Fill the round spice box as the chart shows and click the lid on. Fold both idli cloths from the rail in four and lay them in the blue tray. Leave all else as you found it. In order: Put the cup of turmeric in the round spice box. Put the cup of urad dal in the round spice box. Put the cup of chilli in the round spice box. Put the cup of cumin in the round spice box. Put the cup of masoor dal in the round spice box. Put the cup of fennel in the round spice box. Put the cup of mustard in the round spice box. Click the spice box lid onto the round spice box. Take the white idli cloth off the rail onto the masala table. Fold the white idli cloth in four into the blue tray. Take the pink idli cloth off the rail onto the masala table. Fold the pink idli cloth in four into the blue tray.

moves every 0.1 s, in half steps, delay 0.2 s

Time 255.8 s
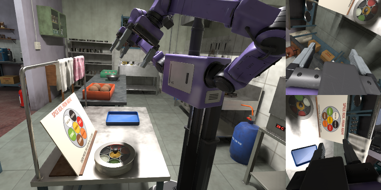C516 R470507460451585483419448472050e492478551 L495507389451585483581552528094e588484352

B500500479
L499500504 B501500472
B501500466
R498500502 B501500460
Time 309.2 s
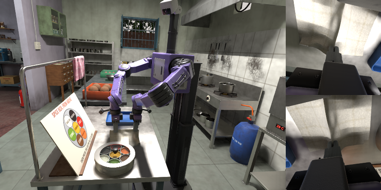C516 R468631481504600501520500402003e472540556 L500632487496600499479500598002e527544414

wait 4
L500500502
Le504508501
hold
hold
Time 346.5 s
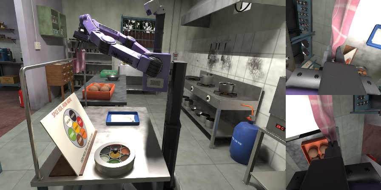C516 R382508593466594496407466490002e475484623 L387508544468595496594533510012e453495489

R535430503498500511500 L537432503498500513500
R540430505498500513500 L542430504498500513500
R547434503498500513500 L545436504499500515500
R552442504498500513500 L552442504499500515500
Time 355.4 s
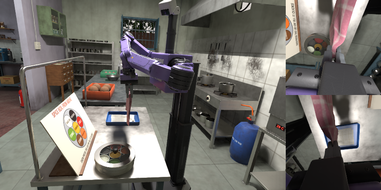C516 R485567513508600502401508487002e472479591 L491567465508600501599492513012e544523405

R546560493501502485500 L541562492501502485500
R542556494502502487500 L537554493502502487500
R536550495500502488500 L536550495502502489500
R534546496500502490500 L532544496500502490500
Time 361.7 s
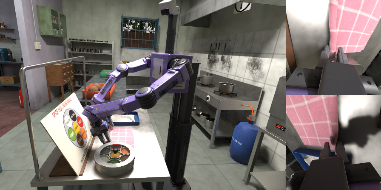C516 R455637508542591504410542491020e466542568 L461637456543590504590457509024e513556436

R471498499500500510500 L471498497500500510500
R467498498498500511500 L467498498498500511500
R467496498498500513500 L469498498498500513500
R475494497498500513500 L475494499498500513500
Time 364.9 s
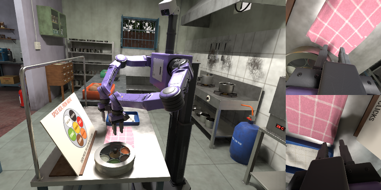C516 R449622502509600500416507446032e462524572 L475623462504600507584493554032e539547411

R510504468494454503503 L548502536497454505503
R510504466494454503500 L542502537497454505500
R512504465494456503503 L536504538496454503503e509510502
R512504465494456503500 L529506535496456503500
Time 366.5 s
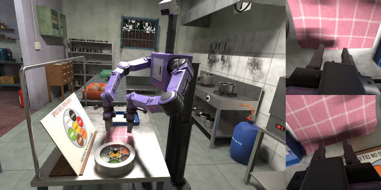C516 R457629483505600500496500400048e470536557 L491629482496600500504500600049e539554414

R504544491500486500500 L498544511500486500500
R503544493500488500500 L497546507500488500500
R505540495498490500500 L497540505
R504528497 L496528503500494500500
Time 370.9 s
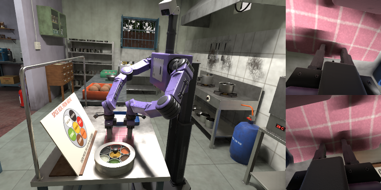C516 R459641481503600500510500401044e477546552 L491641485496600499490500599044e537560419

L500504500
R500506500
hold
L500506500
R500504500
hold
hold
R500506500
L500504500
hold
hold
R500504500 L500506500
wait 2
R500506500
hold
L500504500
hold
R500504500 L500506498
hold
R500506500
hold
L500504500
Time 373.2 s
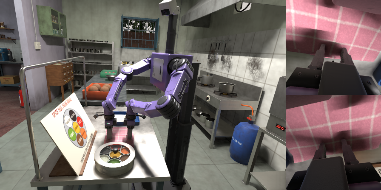C516 R459641481503600500510500401044e477546552 L491641485496600500490500600044e537560419

R500504500502500498496 L500504500500500500496
L500506500
R500506500
R500506500500500500500
hold
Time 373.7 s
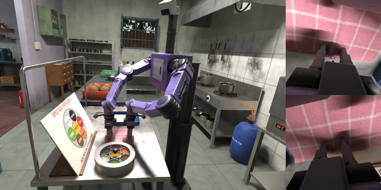C516 R459641481504600500510500401040e477546552 L491641485496600500490500600040e537560419

hold
hold
L500504498
hold
R500504500 L500506498
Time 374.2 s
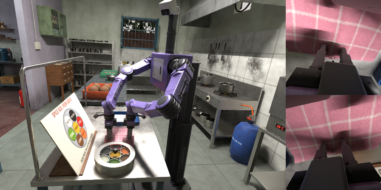C516 R459641481504600500510500401040e477546552 L491641485496600500490500600040e537560419

hold
hold
R500506500
hold
L500504500
hold
L500506500
hold
R500504500
hold
hold
R500506500
L500504498
hold
L500506498
hold
R500504500
hold
R500506500
hold
L500504500
hold
R500504500 L500506500
hold
R500506500
hold
hold
L500504498
R500504500
L500506498
R500506500
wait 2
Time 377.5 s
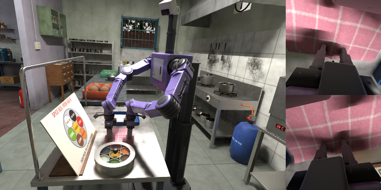C516 R459641481504600500510500401040e477546552 L491641485496600500490500600040e537559419

hold
R500504500
hold
R500506500
L500504500
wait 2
R500504500500500500495 L500506498500500500496
hold
R500506500
hold
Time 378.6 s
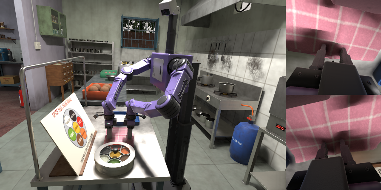C516 R459641481504600500510500401035e477546552 L491641485496600500490500599040e537559419

R500506500502500498496 L500506498500500500496
hold
hold
hold
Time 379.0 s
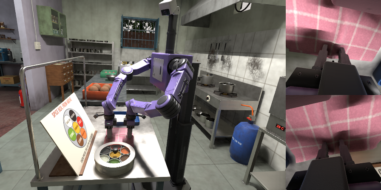C516 R459641481503600500510500400032e477545552 L491641485496600500490500599033e537559419

R500504500500500500496 L500506500500500500496
hold
R500506502 L500506500500500500497
hold
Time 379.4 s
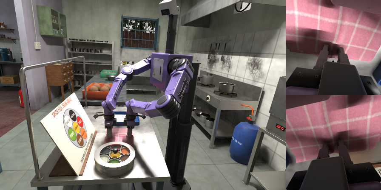C516 R459641481504600500510500400028e477546551 L491641485496600500490500600029e537559419

R500506502500500500496 L502504498500500500497
hold
R498506500 L502506498
hold
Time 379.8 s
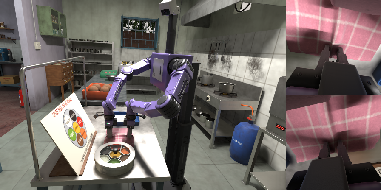C516 R459641481503600500510500400024e477545552 L490641485496600500490500600023e537559419

R498504500502500498496 L502506498500500498497
hold
R500506500502500500497
R500506500500500500500
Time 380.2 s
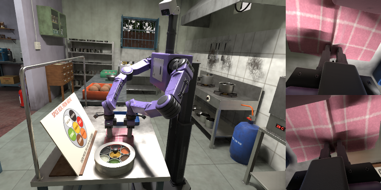C516 R459641481504600500510500400021e477545552 L491641485496600500490500599020e537559418

R500506500500500500497 L500506500500500500496
hold
hold
hold
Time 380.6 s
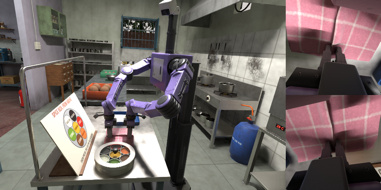C516 R459641481504600500510500400015e477546551 L491641485496600500490500599017e537559418

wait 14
R498504502
hold
R498506500
hold
hold
hold
hold
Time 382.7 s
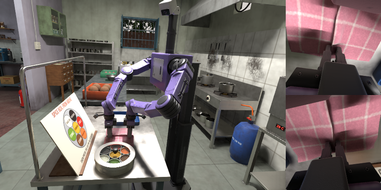C516 R459641481504600500510500400015e477546551 L491641485496600500490500599017e537559419

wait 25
R500504502500500500497 L500508498500500500496
L500506498
R498506500
L502506498500500500497
hold
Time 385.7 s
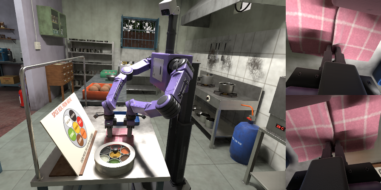C516 R459641481504600500510500400013e477545552 L490641485496600500490499600013e537559418

hold
R500506500500498500496 L500506500500500498497
hold
L500508500500500498505
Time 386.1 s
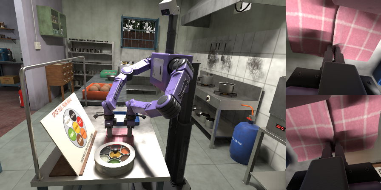C516 R459641481504600500510500400013e477545551 L491641485495600500490499600004e537559418

hold
R500504500502500498497 L502506498500500500497
hold
R498506500500500498504
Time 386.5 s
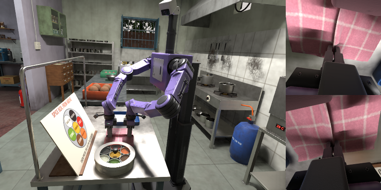C516 R459641481503600500510500401003e477545552 L490641485496600500490500600008e537559419

R498506500500500500500 L502506498500500500504
R498506500500500500495 L502506500500500500495
hold
hold
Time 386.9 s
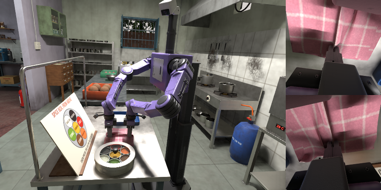C516 R459641481504600500510500401005e477545551 L490641485496600500490500599005e537559418

hold
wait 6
R498504500500500500504 L502508498500500498504
hold
hold
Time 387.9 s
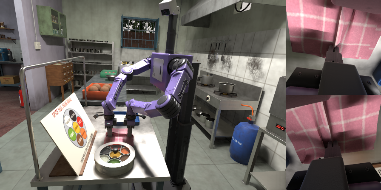C516 R459641481504600500510500401002e477546551 L490641485495600500490500599003e537559418

L502506500
R498496500 L502500500
R498488502 L502490498
R496474503 L502478498
R496464501 L502464498
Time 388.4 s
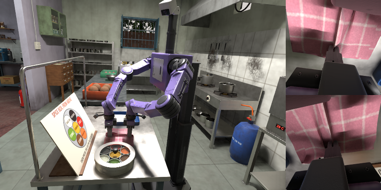C516 R459641481504600500510500401002e477545551 L490641485496600500490500599003e537559418

R498456500 L502458500
R496454501 L502456500
R496458501 L502462500500500498500
R496466501 L500468500e499492496
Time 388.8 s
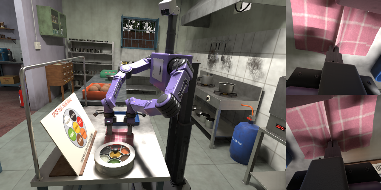C516 R459636481504600500510500401002e474542553 L491636484496600500490500599003e537557417

R498478500 L500480500
hold
R498494502
hold
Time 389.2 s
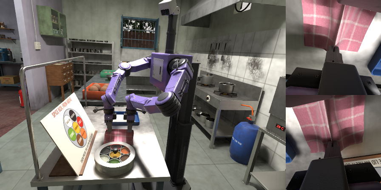C516 R458631481504600500510500401002e472538554 L491631484496600500490500600003e537555416

hold
R498500500
hold
R498494498 L502494502
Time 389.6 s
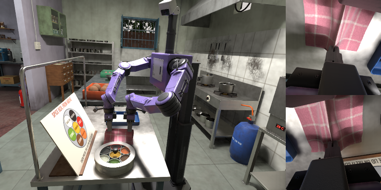C516 R458630481504600500510500401002e472537554 L490630484497600500490500600003e537555416

R498484498 L502484502
R498468498 L502468502
R498452500 L502450502498500500500
R500438500e484464513 L502436502
R498430500e485458515 L502428502
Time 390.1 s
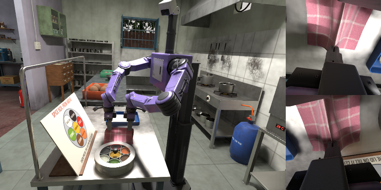C516 R458627481504600500510500401002e471536555 L490628484496600500490500599003e537554416

R500426502e485456515 L504426501
R500424502e487454515 L504424501
R502424502e489454514 L506426501e496472491
R502422502e490454512 L506426501e496472491
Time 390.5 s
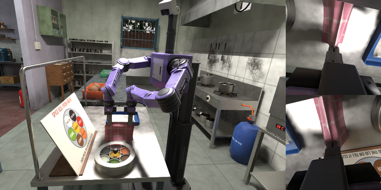C516 R458617481504600500510500401002e469530557 L491617485496600499490501599003e536550414

R502430502e494458509 L506432501e495474493
R502442502e496462509 L504442501
R502458502e497476505 L504460501
hold
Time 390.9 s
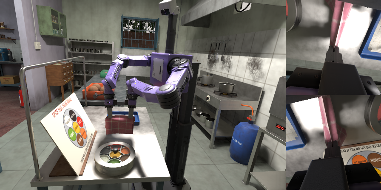C516 R459605481504600500510500401002e467522559 L491605484496600499490501599003e535545412

hold
R498496500
hold
hold
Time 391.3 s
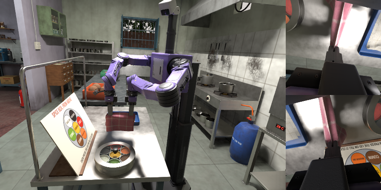C516 R459601481504600500510500401002e467519560 L492601485496600499490501600003e534543412

hold
hold
hold
hold
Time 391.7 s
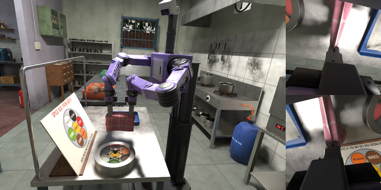C516 R459601481504600500510500401002e467519560 L492601485496600499490501600003e534543412

hold
hold
hold
hold
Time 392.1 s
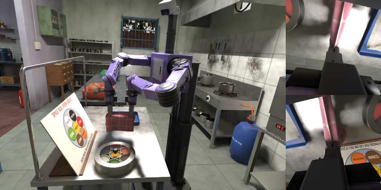C516 R459601481504600500510500401002e467519560 L492601485496600499490501600003e534543412

hold
hold
B500500498
B500500487
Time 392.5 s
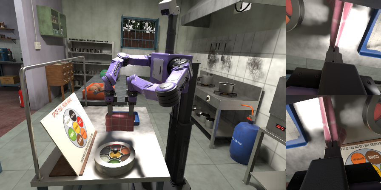C516 R459601481504600500510500401002e467519560 L492601485496600499490501600003e534543412

B500500470
R496500503 L498500502 B500500451
B500500438
R495500507500502502500 B500500432
